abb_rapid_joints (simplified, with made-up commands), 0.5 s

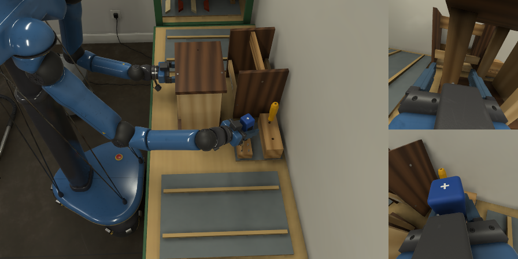R joints 13 28 78 51 -56 -53, 765 -221 194, 81 48 -34, 52 -86 0, 46. L joints -20 -21 113 -84 -21 84, 513 143 141, 100 2 0, 2 -100 0, 80. Torso joints 715. Base. Camera 526 -1026 1278, 1 59 -80, 100 -2 0
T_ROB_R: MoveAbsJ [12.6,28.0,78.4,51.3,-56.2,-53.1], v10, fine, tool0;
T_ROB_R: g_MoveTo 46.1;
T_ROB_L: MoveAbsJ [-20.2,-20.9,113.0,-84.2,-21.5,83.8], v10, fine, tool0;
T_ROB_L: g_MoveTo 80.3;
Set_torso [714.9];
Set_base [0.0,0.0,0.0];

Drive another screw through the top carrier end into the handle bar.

T_ROB_R: MoveAbsJ [12.5,28.7,82.4,48.8,-59.2,-48.6], v60, fine, tool0;
T_ROB_R: g_MoveTo 36.6;
T_ROB_L: MoveAbsJ [-20.2,-21.0,113.2,-84.3,-21.5,83.9], v10, fine, tool0;
Set_base [-0.1,0.1,0.0];
